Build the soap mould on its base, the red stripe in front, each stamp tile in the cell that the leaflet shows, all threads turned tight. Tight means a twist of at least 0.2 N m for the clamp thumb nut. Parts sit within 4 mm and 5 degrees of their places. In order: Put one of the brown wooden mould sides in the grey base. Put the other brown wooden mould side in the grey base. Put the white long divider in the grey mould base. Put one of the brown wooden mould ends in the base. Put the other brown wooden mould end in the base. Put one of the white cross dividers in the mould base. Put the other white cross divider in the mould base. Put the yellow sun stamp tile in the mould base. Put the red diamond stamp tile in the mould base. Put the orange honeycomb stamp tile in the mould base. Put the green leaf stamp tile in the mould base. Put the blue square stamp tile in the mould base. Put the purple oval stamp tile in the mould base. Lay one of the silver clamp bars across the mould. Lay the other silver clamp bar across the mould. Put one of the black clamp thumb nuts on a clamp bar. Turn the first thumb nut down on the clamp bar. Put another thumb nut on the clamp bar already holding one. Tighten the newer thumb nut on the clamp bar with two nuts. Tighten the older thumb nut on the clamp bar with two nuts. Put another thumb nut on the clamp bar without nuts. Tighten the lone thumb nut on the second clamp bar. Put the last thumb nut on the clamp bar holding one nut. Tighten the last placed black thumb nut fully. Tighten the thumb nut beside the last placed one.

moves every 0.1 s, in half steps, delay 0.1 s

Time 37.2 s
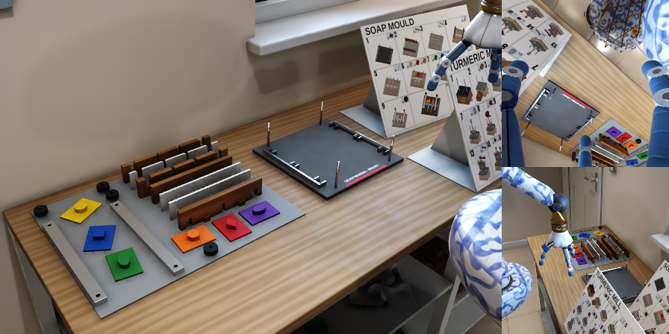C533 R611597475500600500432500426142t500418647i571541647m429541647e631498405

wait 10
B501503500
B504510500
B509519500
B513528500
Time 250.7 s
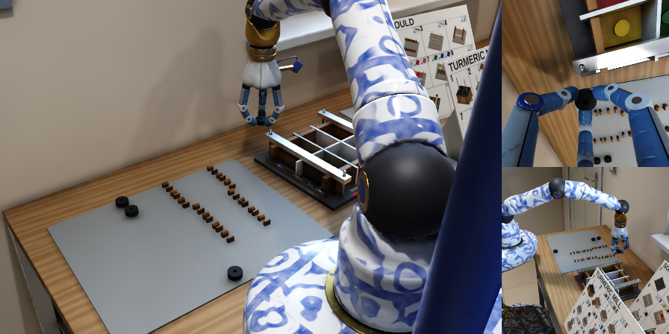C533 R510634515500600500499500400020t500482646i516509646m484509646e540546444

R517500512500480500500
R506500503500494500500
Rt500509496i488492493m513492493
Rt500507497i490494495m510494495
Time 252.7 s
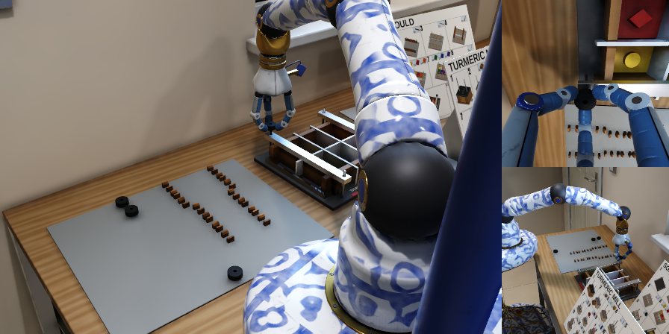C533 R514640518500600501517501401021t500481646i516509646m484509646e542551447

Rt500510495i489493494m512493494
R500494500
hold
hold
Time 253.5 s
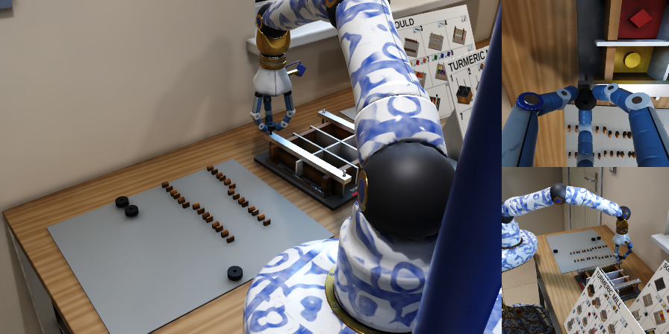C533 R514640518500600501517501401021t500482646i517509646m484509646e542550447

R500502498
R500506500
R500510500
R500510500t500508497i490494495m510493495
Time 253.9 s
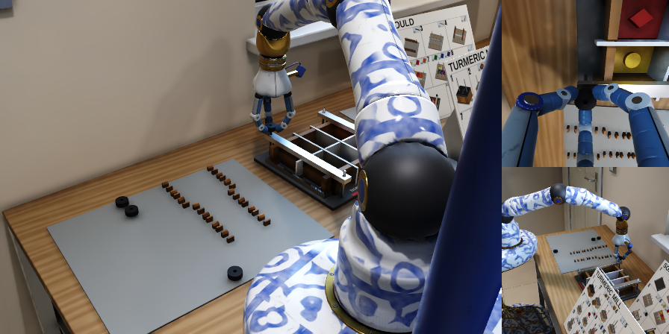C533 R514641518500600501518501402021t500482646i517509646m484509646e542550447

R500510500
R500508500
R500504500t500509496i489494494
R500500500t500510495i487493493m512493493
hold
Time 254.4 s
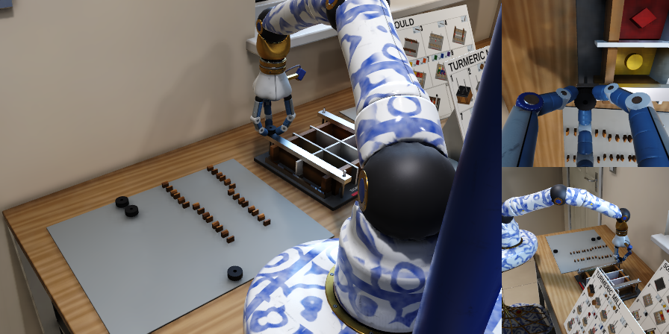C533 R514643518500600501518501402021t500481646i516509646m484509646e542551447

Ri488493494
Rt500510496
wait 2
R500498500500516500500m512493494
R500498500500538500500t500514493i483490490m517490490
R500498500500568500500t500515493i482490490m517489490
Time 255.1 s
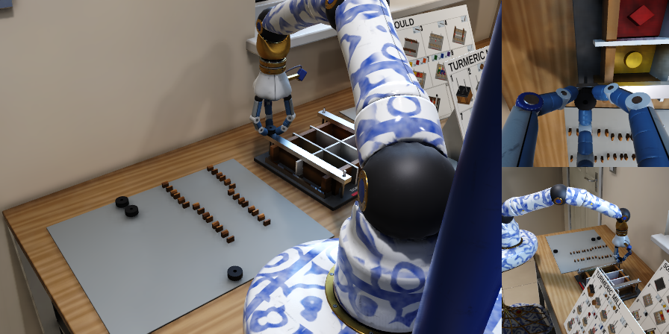C533 R514643518500600501510501401021t500481646i517508646m484509646e542551447

R500498500500592500500
R500498500500604500500t500516493i481490489m518488489
R500498500500608502500t500518491i478488487m521487487
R500498500500608502500t500519490i476487485m523486485
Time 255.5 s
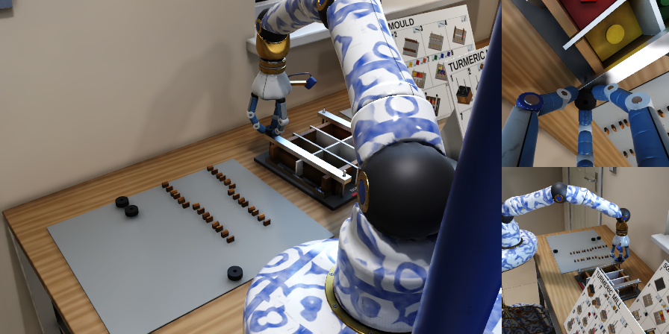C533 R514643518500600501447501415020t500482646i516508646m484509646e539550446

R500498500500608500500t500520489i475487484m523485484
R500498500500608500500i476487484
R500498500500608500500t500519490m523486485
R500498500500608502500
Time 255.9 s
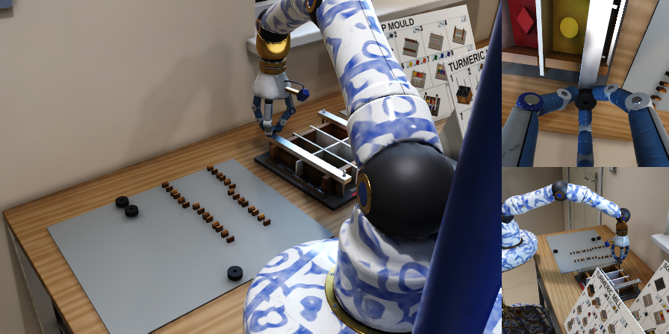C533 R514643518500600501402501478019t500482646i516509646m484509645e535549445

R500498500500608502500
R500498500500608500500
R498498500500608500500
R500498500500608500500
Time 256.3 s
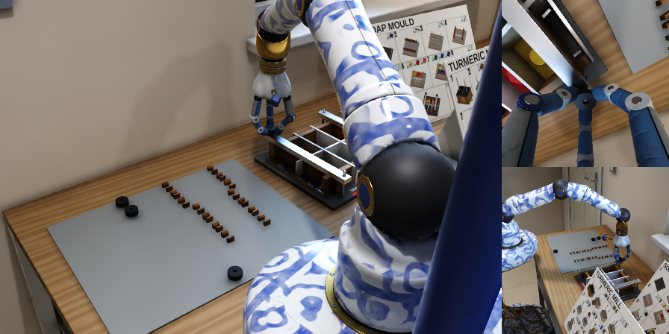C533 R514643518501600501416500554019t500482646i516508646m485509645e530549444

R500498500500608502500
R500498500500608502500
R500496500500608500500
R500498500500608500500
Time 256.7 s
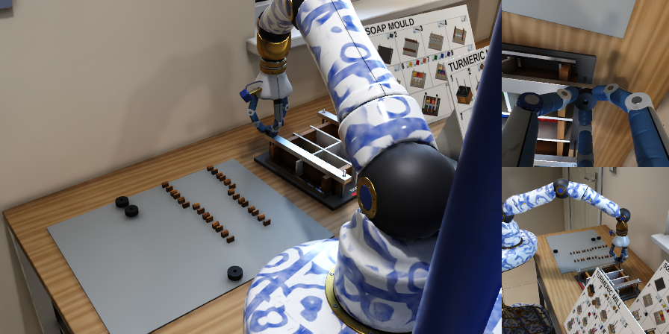C533 R514643518500600501478499598019t500482646i516508646m484509646e526549443

R500498500502608500500
R500496500502608500500
R500498500500608500500
R500498500500608500500
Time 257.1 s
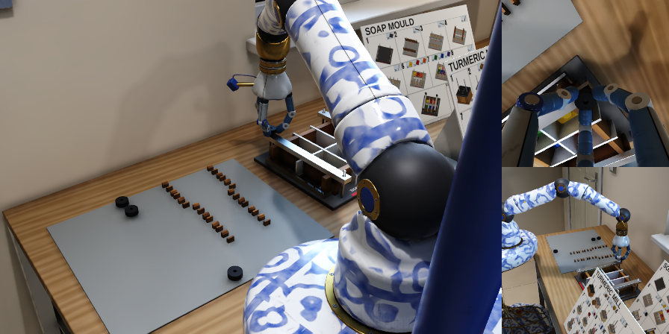C533 R514643518500600501545499589019t500482646i516508646m484509646e522550442

R500496500502608500500
R500498500502608500500
R500498500500608502500
R500496500500608502500
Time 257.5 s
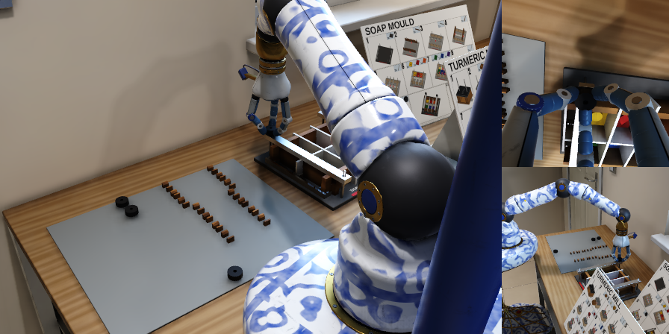C533 R514643518501600501595499531019t500482646i516509646m484509646e518551441

R500496500500608500500
R500498500500608500500
R500498500500608500500
R500496500500608500500
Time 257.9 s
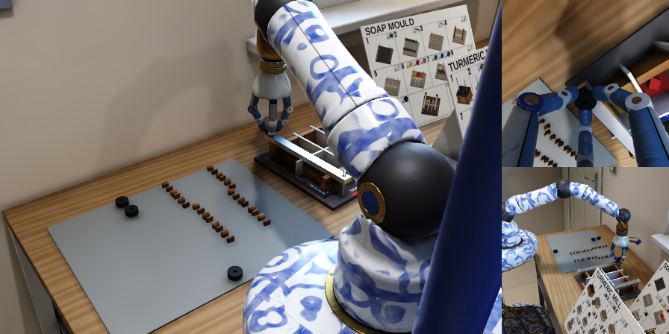C533 R514643518500600500589500454019t500482646i516509646m484509646e515553441

R500496500500608500500
R500498500500608500500
R500498500500602500500t500514493i481490490m517488490
R502498498500578498500t500505498i493497497m506496497e467528493
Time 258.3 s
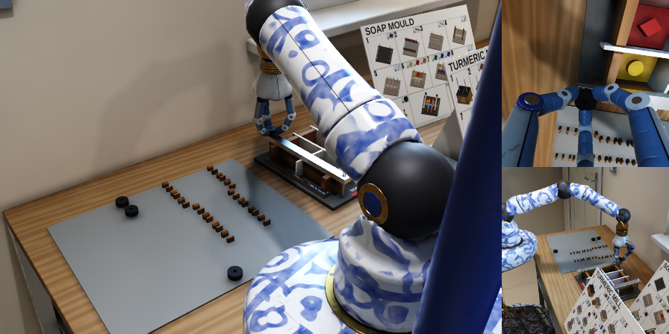C533 R514643518500600501521501402020t500482646i516509646m484509646e511555440

R504498498500552498500t500499500i501500500m500501500e442560488
R500496500500528500500t500499500i501500500m500501500e449564489
Rt500499500i502501500m499501500
R500498500t500499499i501501499m498501499
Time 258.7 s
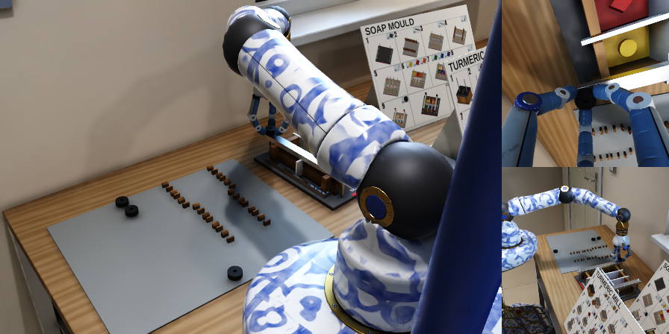C533 R514642518500600501488501401024t500480646i518509646m482510646e503565438

Rt500497499i503502499m497501499
Ri502502500
R502500500500494500500t500498500
R502500500500478500500t500498501i501501501m499501501
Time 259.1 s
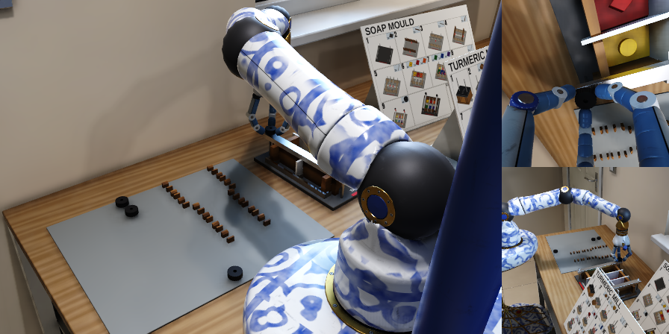C533 R514642518500600501488501401030t500477645i520511646m480511646e502566438

R500500500500454498500t500498501i501501501m499501501
R500500500500422498500m499501501
R500498500500400500500i501501500e504492500
R500498500500390500500
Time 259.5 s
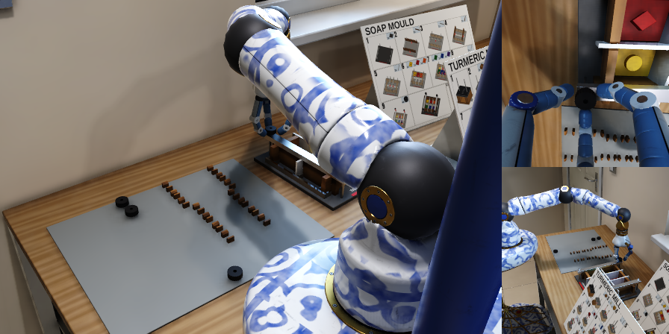C533 R514642518501600501530500405033t500475646i521512647m479512647e503565439

R500500500500386500500
R500500500500386500500
R502498500500388500500e506490501
R500498500500388500500
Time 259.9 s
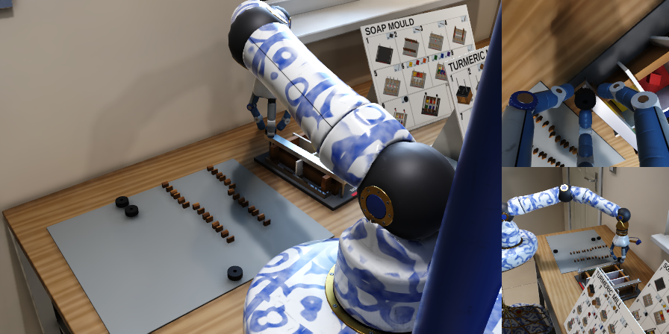C533 R514642518500600501590500457033t500475646i522513646m479513647e505562439

R498500500500386500500
R500500500500386498500
R502500500500388498500
R500498500500388500500
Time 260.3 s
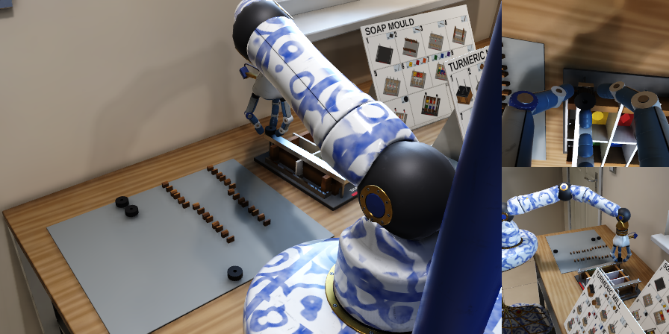C533 R514642518501600501593499537034t500475646i522513646m479513647e506560439

R500498500500388500500e510490503
R500500498500388500500
R500498500500388500500
R502498500500386498500
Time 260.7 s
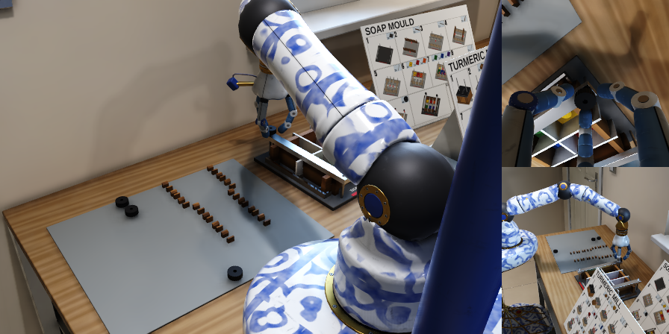C533 R514642518500600501537499593034t500475646i522513646m479513647e509557439

R500500500500386498500
R500500500498388498500e513496505
R500498500498388500500
R500500500500386500500
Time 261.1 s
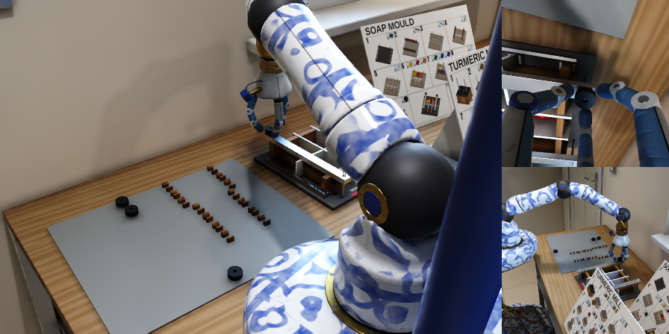C533 R514642518501600501466499594034t500475646i522513646m479513647e512554440

R500500500500386500500
R500498500500388498500
R500498500500388498500
R500500500500388500500e512494503
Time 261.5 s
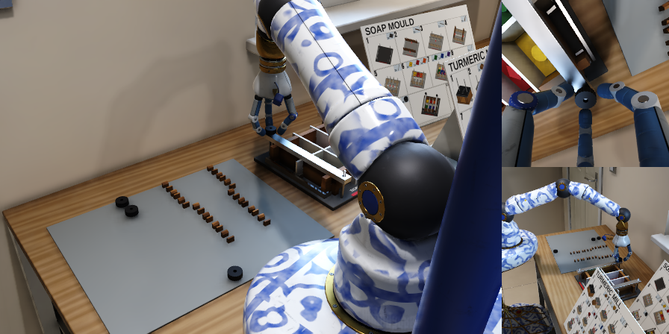C533 R514642518501600501404500530034t500475646i522513646m479513647e516552441

R500500500500388500500
R500500500500388498500
R500498500500386498500
R500498498500386500500
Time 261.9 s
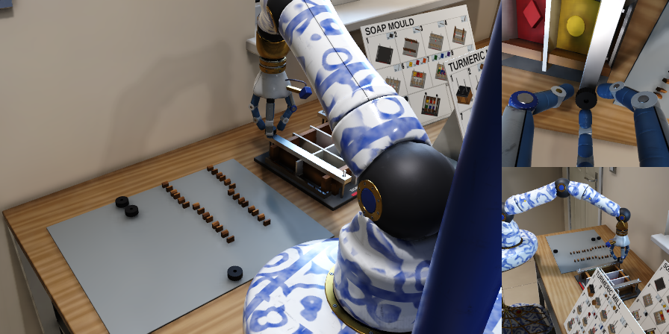C533 R514642518501600501413501450034t500475646i522513646m479513647e519551442

R500500500500388500500
R500500500500388500500
R500498500500396500500
R502500498500416498500e531496507
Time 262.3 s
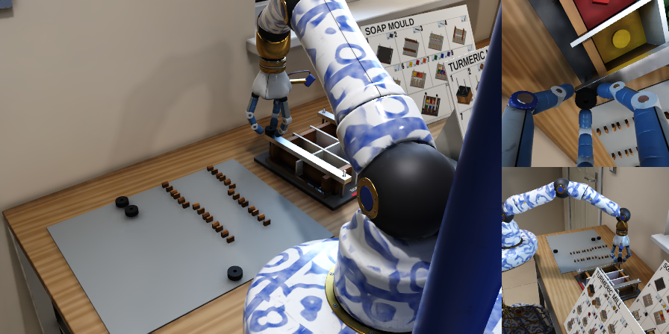C533 R514642518500600501468501405034t500475646i522513646m479513647e524549443

R502502498498434498500e561502512
R500502498498442500500e595514523
R500498502500446502500t500505500i496498500m504497500e607528524
R498496502500452502500e597544521
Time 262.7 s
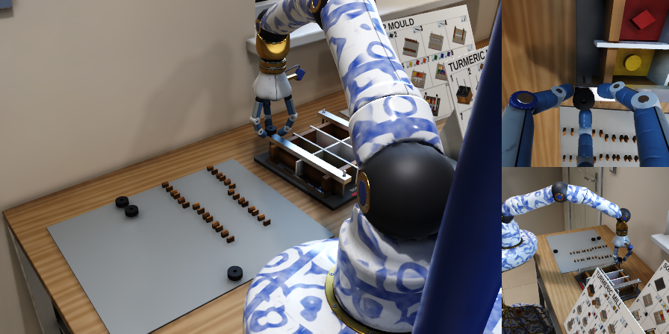C533 R515643518501600500521500402034t500475646i522513646m479513647e536550446

R498496502502466502500t500505500i496498500m505497500e574548519
R500496502502484500500t500499500i496497500m505498500
Rt500499500i496497500m501500500
Rt500508497i492495496m510495495
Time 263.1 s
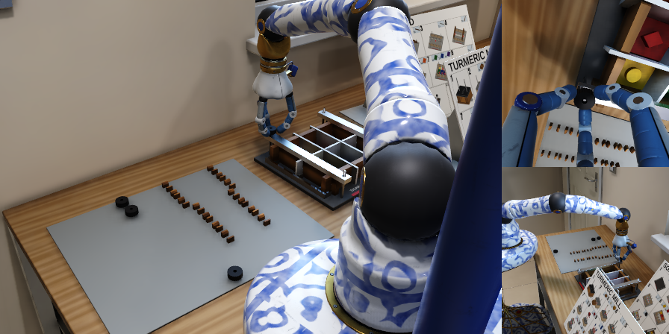C533 R515642518501600501545500411025t500479647i517510647m482510648e551558449

Rt500514494i486492491m517491490
Rt500517492i482490488m521488487
Rt500515493
Ri483490490
R500498500500506500500t500515492i482490489m521488487
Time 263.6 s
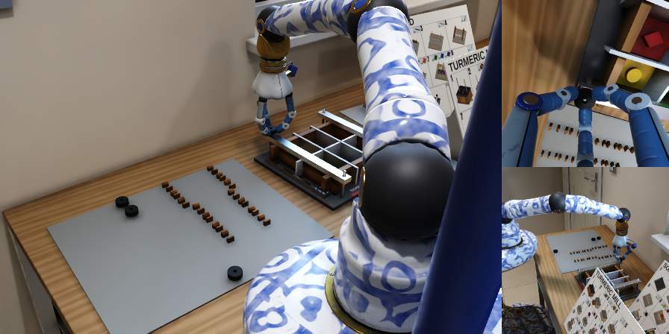C533 R515642518501600501545500411020t500482646i515509645m484509646e551558449

R500498500500520500500t500515493m520488488
R500498500500544500500i483490490
R500498500500578502500e496496500
R500498500500602502500t500516492i481490489m521487487
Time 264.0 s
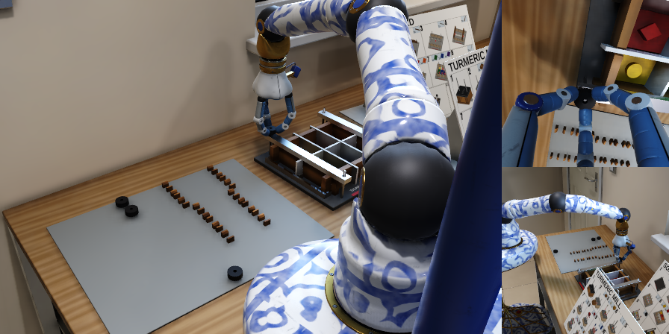C533 R514642518501600501530500405020t500482646i515509645m484510646e551557449

R500498500500610500500t500518491i478488487m524486485
R500498500500612500500t500520489i476487484m526484482
R500498500500612500500i475486483m527484481
R500498500500612500500i475487483m526484482
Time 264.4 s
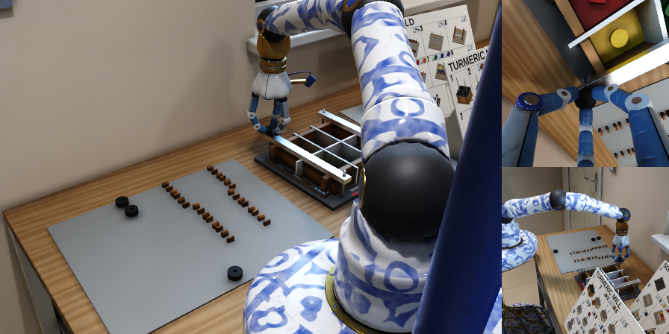C533 R514642518500600501455501411020t500482646i515509645m485510646e548555448

R500498500500612500500
R500498500500612500500i475487484e488492497
R500498502500612500500
R500498502500612502500
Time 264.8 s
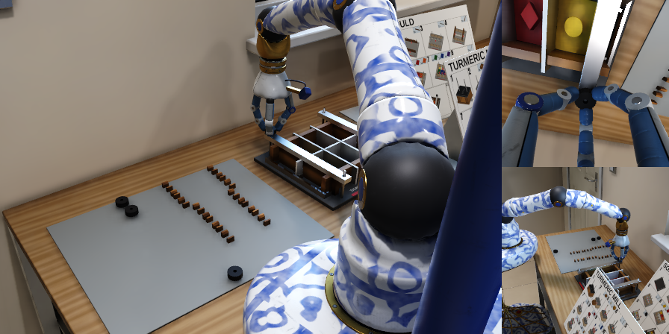C533 R514642518500600501408501462019t500482645i515509645m485510646e545553448

R500498500500612500500
R500498500500612500500
R500498500500612500500
R500498500502612500500i475488484m524484483
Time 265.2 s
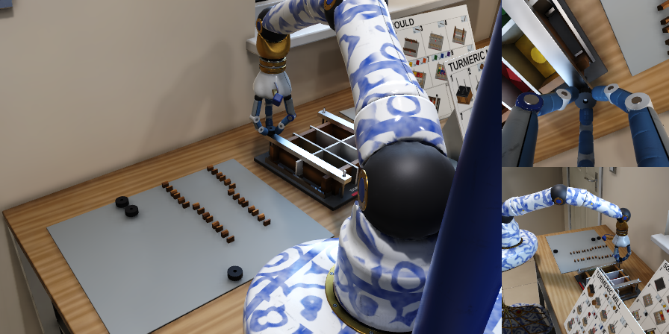C533 R514642518500600500413500550019t500482645i516509645m485510646e541551447

R500498502502612500500
R500498502500612500500
R500498502500612502500
R500498500500612502500e487496495
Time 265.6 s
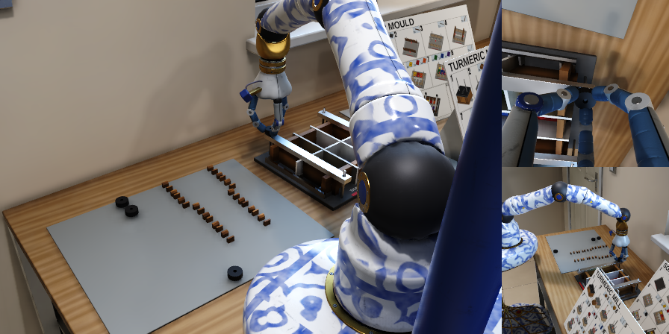C533 R514642518501600501477500597019t500482645i516509645m485510646e536550446

R500498500502612500500
R500498500500612500500
R500498500500614500500
R502498500500614500500
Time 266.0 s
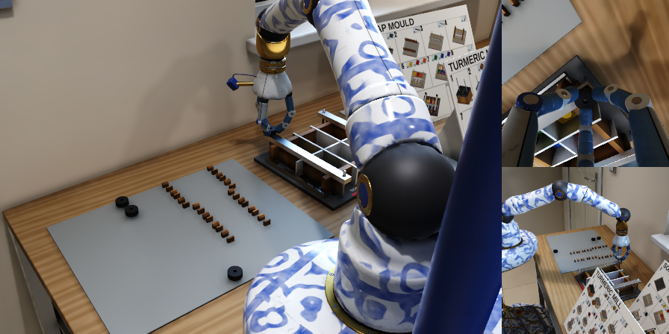C533 R514642518500600501555499584019t500482645i515509645m485510646e533549445

R500498500500612500500
R500498500500612500500i474488483m525484482
R500498500502612500500
R500498500502612500500
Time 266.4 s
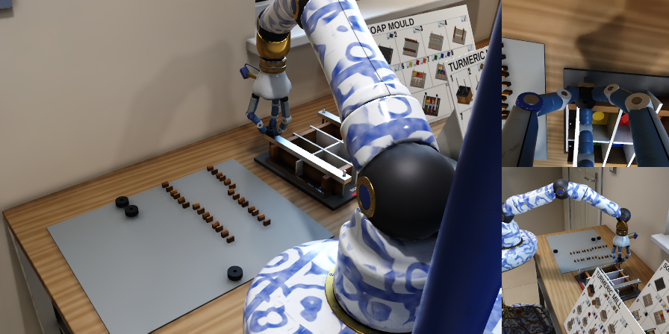C533 R514642518500600500599500516019t500482645i515509645m485509646e528549444

R500498500500612500500e486502497
R500498500500612500500
R500498500500610500500
R500498500500602500500
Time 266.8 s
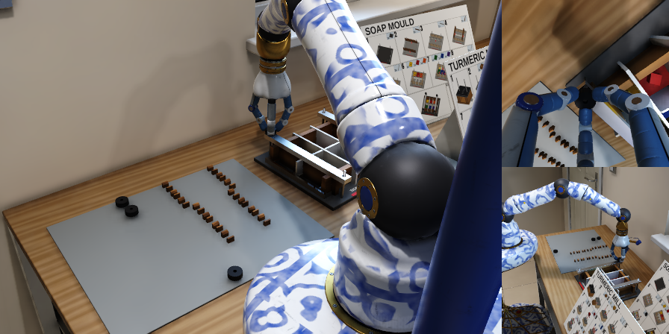C533 R514642518500600501579500439019t500482645i515510645m484509646e524550443

R500498500500582500500
R500498500500566500500
R502500498500558500500e473508495
R502500498500554500500t500512494i484492491m517490490
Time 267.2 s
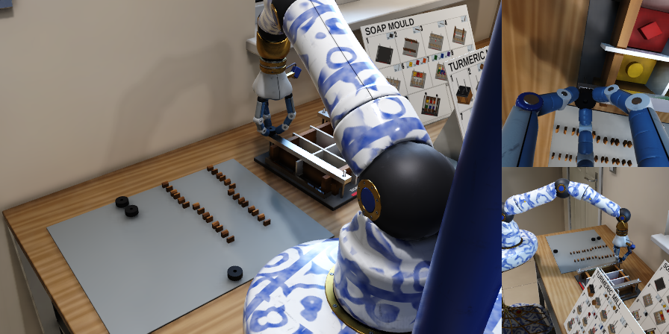C533 R515642518500600500529500404019t500482645i515510645m484509646e521551442

R502500498500548498500t500502499i497499499m503498499
R500500500500534498500t500499500i501501500m500501500
R498498502502516500500t500499500i502501500m500501500
Rt500499500i501501500m499501500
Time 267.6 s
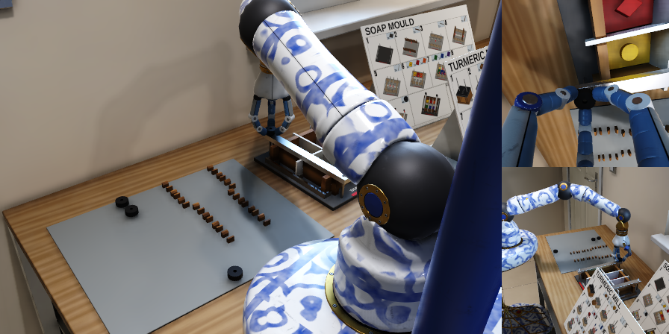C533 R515642518501600500495500400022t500481646i516510646m483510647e507559439

Rt500498500i501501500m498500500
Rt500497500i502502500m497501500
Rt500498500
R500494498e492506497
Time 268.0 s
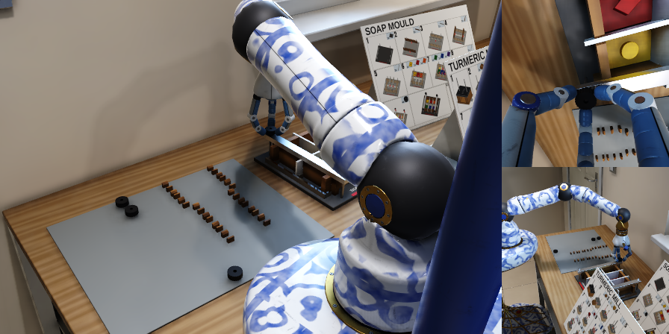C533 R514642518500600501493501400027t500478646i518511646m481511647e506560439

R498482498t500499500i502500500e491500495
R487472491500488500500t500498501m499500500e489488491
R466468479500466500500i502500501
R444474465498444498500
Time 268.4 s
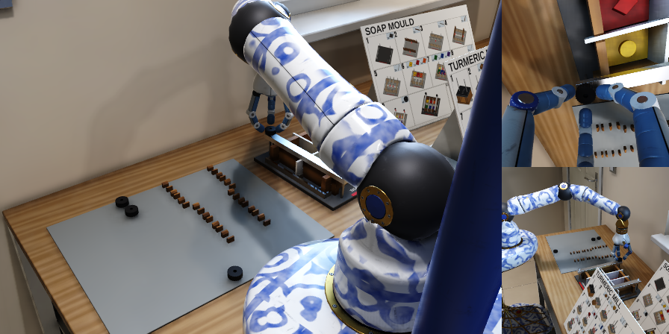C533 R514639518500600501496501400031t500477646i520512646m479512647e504559438

R425486453498426498500t500499500
R414496446498414500500
R410498443500408500500
R410500443500408500500
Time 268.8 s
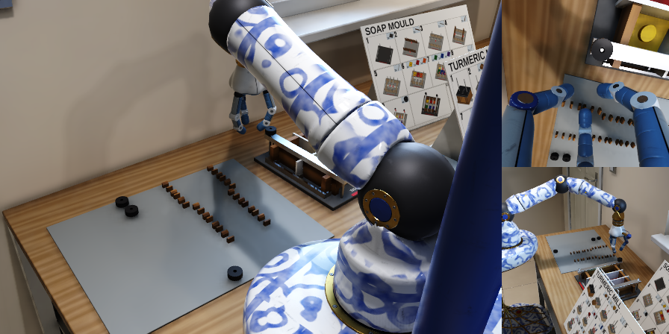C533 R499636509500600501545501411033t500475647i522513647m479512647e497552430

R408500443498408498500
R408500443498410498500
R408498443498410500500
R410500443498408500500e476488464
